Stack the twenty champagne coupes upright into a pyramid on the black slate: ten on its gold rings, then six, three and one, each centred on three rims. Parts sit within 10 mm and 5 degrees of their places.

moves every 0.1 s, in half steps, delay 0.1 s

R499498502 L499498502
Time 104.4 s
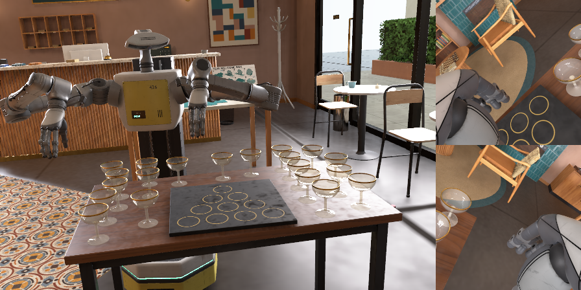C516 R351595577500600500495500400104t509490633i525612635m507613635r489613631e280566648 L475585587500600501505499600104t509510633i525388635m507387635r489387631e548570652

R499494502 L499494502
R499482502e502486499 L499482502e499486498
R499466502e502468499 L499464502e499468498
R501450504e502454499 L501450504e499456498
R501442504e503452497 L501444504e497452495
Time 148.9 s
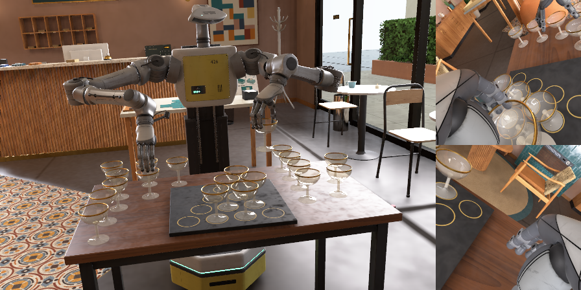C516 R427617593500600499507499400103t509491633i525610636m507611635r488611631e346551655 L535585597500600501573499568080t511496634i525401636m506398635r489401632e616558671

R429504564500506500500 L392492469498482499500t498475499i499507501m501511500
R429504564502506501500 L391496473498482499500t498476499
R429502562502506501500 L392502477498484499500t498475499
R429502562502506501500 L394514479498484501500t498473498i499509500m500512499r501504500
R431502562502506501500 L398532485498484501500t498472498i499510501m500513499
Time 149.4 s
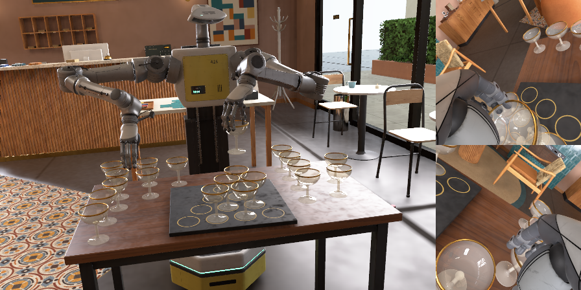C516 R408618609500600499501499400103t509491633i525610636m507611635r488611631e335538674 L507583588501600501561499579081t511496634i525400636m507398635r489401631e595561650

R431502562500506500500 L409552492498486501500t498471498
R429502562500504500500 L428576497498488499500t498473498i499509501m500512500
R431500562502504501500 L449594498498488499500t498473498
R437500557502504501500 L475604501499490502500t498473498
R447502552 L491602502499492502500t498473498e485560523
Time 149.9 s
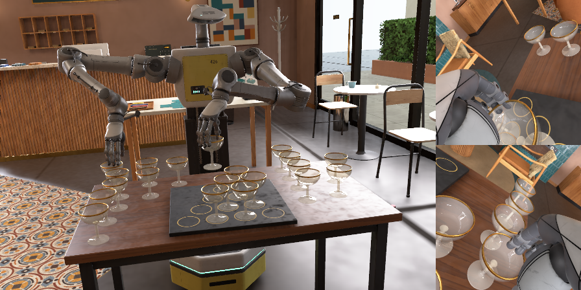C516 R389620624500600500497500400103t509491633i525610636m507611635r488611631e331519691 L485598584501600500550499587081t511496634i525400636m507398635r489401631e576571643

R455500542500502500500 L503590503t498473498e496548524
R466500532 L503570503t498473498e497538520
R477500523 L503548503t498473498e498528514
R488500513 L503528503t498473498e498516508
L503512503t498473498e499506504
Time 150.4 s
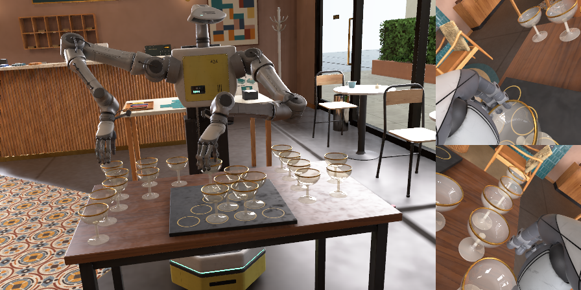C516 R378620634500600500496500400103t509491633i525610636m507611635r488611631e333506699 L484618584500600500547500588081t511496634i525400636m507398635r489401631e573583648

R499498504 Lt498473498
Lt497473498
R501498502 Lt497473498
Lt497473498
Lt497473498
R504498501 L506498502t497473498
R506498502 Lt497473498
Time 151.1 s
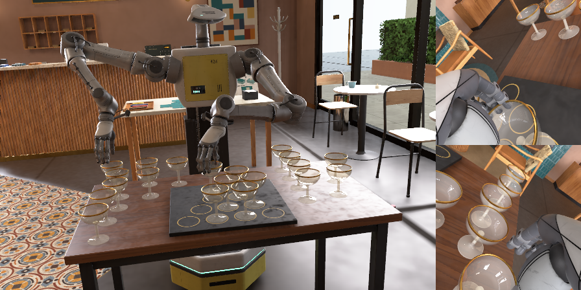C516 R377620634500600500495500400103t509491633i525610636m507611635r488611631e333506699 L484620584500600500547500588081t511496634i525400636m507398635r489401631e574584649

Lt497473498
Lt497473498
Lt497473498
Lt497473498
R501506502 L501502502498500499500t497473498
R499518504 L501510502497500497500t497473498
R499532504 L501520502t497473498
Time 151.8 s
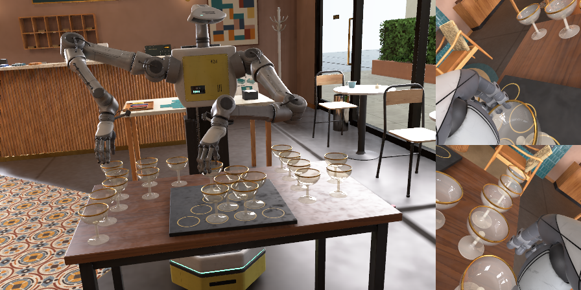C516 R378621634500600500495500400103t509491633i525610636m507611635r488611631e333507699 L485621584500600500547500588081t511496634i525400636m507398635r489401631e574584649

R501540502 L501526502t497473498
R501536502 L501526504t497473498
R501528502 L501520502t497473498
R501514502 L501510502t497473498
R501504502 Lt497473498
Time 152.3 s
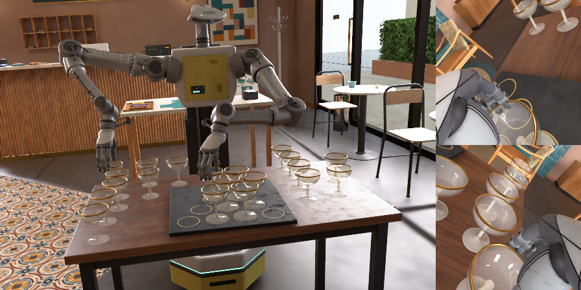C516 R377630634500600500495500400103t509491633i525610636m507611635r488611631e331515696 L485627584502600499547500588081t511496634i525400636m507398635r489401631e573587651

R501498502 Lt497473498
Lt497473498m501512499
Rt500501500i500501500r500499500 L501498502t497476499i498508501m501511500
Rt501504500i500497500m500496500r500496500 Lt498489500i499504500m500505500r500502500
Rt501507500i500493500m500493500r500492500 Lt500501500i500499500m499500500r500499500
Rt502509500i500502499m500490500r500490500 Lm500499500
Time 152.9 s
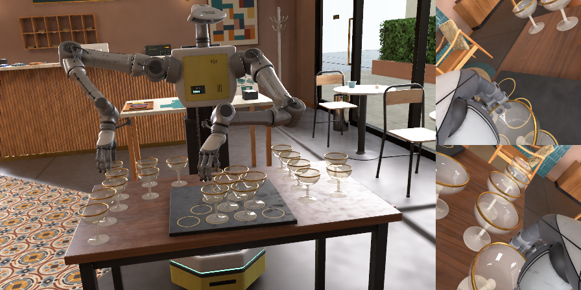C516 R378631634500600500495500400098t509494634i525608636m507608635r488609631e331516696 L485627584502600499547500588082t511497634i525400636m507398635r489401631e573587651

Rt500502501i500503499m500499500r500497500 Li500499500m500499500r500499500
Rt500508501i500499501m500499500r500499500 Lt500500501i500499500m500499500r500499500
Rt500509501 Lt500501500i500498500m500498500r500498500
Rt500512500i500493501m500497500r500498500 Lt499506500i500497501m500495500r500494500
Rt500509500i500493501 Lt498510499i500492499m500492500r500491500
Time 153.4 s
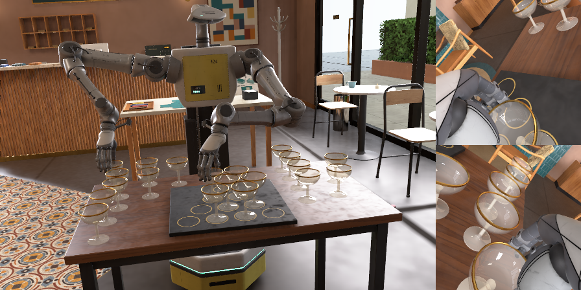C516 R378631634500600500495500400086t511503635i525608636m507603635r488603631e331516696 L485627584501600499547500588087t510499634i525397636m507395635r489398631e573587651

Rt500510500i500492501m500496500 Li499493499m500495500r500492500
Rt500512500i499492501m500495500r500498500 Li499495498
R501492502t500514500i499491501m500495500 L503494503i499495498
R501482502t500516500m500494500r500498500 L501486502i500498499
R501464502t500517500i500491501 L501472502
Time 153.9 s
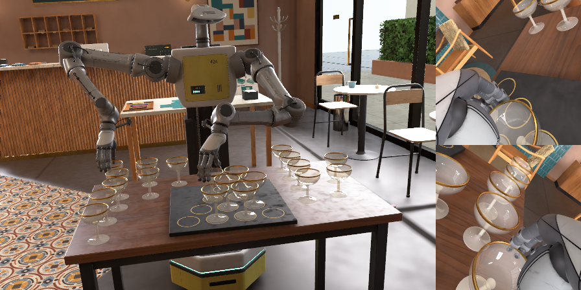C516 R377630634500600500495500400083t511504634i525604636m507602635r488600631e331516696 L485627584501600499547500588104t509509633i525387634m507389635r489389631e573587651

R501446502t500518500i500490501m500493500r500499500 L503458503i500501501
R501426502t500520500 L515448512500502500500i500502501
R504408501t500521499i499489501m499492500r500499500 L528444526500506500500
R513398497t500522499 L548458544500514500500
R522394487t500523499i499488501 L563482559500524500500e581478530
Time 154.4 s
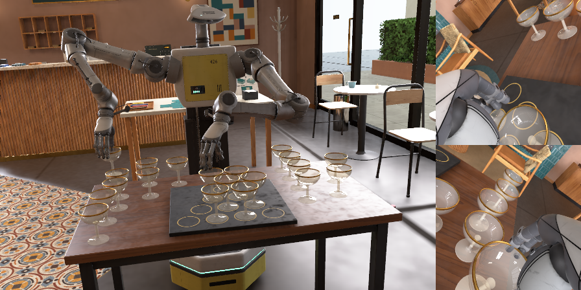C516 R378613634500600500495500400081t511505634i525603636m507601635r489598631e335501701 L488616588501600498550501587104t509509633i525389635m507389635r489389631e577583650

R538402473t500524499m500491500 L570498564502530501500
R554416461t500526498i499487501 L568502564502532501500
R567436450t500527498i499486501 L561504558502534499500
R576452442t500528498m499490500 L558506553502534499500
R581468439501498498500t500529497i499484501 L553504550502534501500
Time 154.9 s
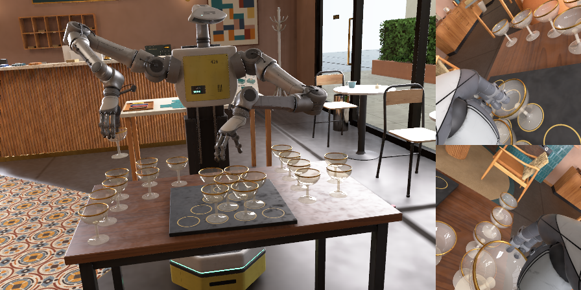C516 R390591625500600500495500400081t511505634i525603636m507601635r489598631e338494703 L504615603501600498571500570104t509509633i525389635m507389635r489389631e598578661

R586480436t500530497m499489499 L553504550502534501500
R588488435498498499500t500531497i499483501e497660373 L551502549502536501500
R591492433498498501500t500531497 L551504547502536501500
R593492434t500529498i499484502 L550504547502534501500
R592492436t499527498i500486502m500490500 L550504547502534501500
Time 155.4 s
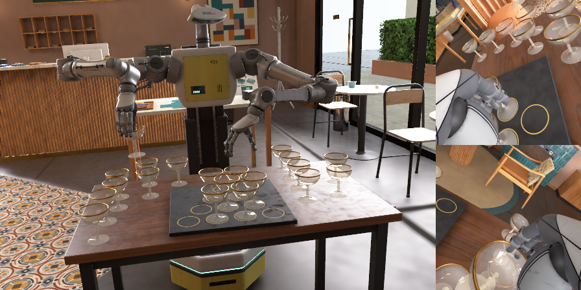C516 R413588608500600501497501400080t511505634i525603636m507601635r489598631e334530676 L517616615501600498589500545104t509509633i525389635m507389635r489389631e613568672

R590492437t499526498 L548502546502534501500
R588494435498498499500t499527498i499485501 L548502544502534499500
R588494435t499529497i499484501 L546502544502534499500
R586494434t499529497 L546502544502534501500
R586492434t499528497 L548502546502534501500
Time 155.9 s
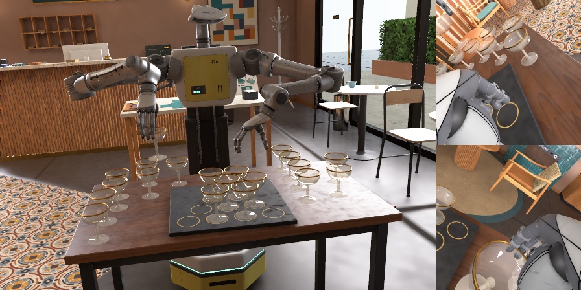C516 R436586591500600501498501400081t511505634i525603636m507601635r489598631e352547647 L529617627501600499599499516104t509509633i525389635m507389635r489389631e623557680

R588494435498498501500t499527498i499485502 L548502546502534501500
R586498436t499525498i499486501 L548502546502534499500
R586506434t499522499i499488501m500491500 L550504547502534499500
R582518435t498522499 L551504549502534499500
R579534439t498521499i499489501m500492500 L553504550502536501500
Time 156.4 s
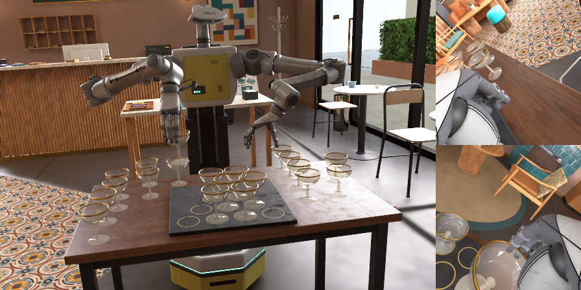C516 R459587573499600501498501400081t511505634i525603636m507601635r489598631e376550629 L541618639500600499599500486104t509509633i525389635m507389635r489389631e628550689

R566556447t498521499m499492500e573540474 L554504552502536501500
R553576458497498497500t498521499 L557504557502534499500
R532592473t498521499 L559504557502532499500
R512596485t498520499i500490501 L558502559502530499500
R502588494496500499500t498520500 L550502551501524498500
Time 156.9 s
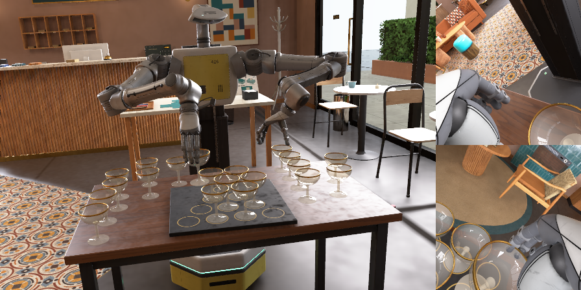C516 R474605563500600501499501400081t511505634i525603636m507601635r489598631e393559623 L556619652499600499590500457104t509509633i525389635m507389635r489389631e633543699

R496574499t498520500 L542502543501518498500
R496554501t498521499e503536511 L531502531502512499500
R496534501t498525499i499488502m500491500 L519500520502508499500
R496516501t499531497i499484502m500489500 L508500510
Rt499532497i499483502
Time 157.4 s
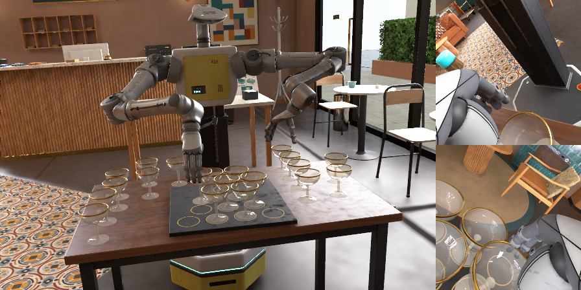C516 R474620562500600500500500400081t511505634i525603636m507601635r489598631e394568625 L565620661500600500584500446104t509509633i525389635m507389635r489389631e635538707

Rt500536495i499479501m499487499r500499500
Rt500536495
Rt499535496i499480501
Rt499533496i499482501
R496498501t499530497i499484501m500489499
R493498502t499528497i499485501 L495498503
Rt498526498i499486501m500490500
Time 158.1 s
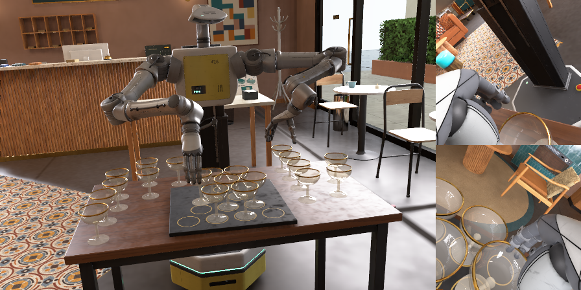C516 R474620562500600500499500400080t511505634i525602636m508601635r489597631e394569625 L565620661500600500584500446104t509509633i525389635m507389635r489389631e635538707

Rt498525498i499487501
Rt498523499i499488501m499491500
Rt498521499i499489501
R498498501t498519499i499490501m499492500 L498502501
R498504501499500504500t498520499 L498512501
R498514501498500506500t498521499 L499524504
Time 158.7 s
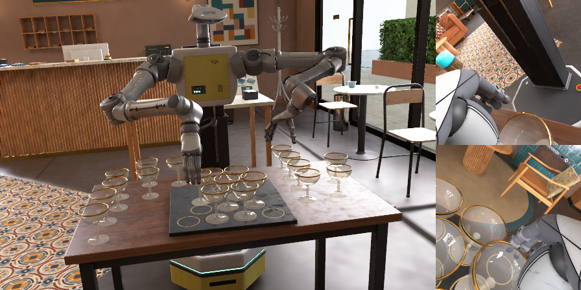C516 R474620562500600500499500400081t511505634i525602636m507601635r489597631e393569625 L565620661500600500584500446104t509509633i525389635m507389635r489389631e635539707

R499522502t498520499 L499536502
R499528502t498520499 L499540502
R498524501t498520499 L498534501
R498516501t498520499 L497522503
Rt498519499 L497510503
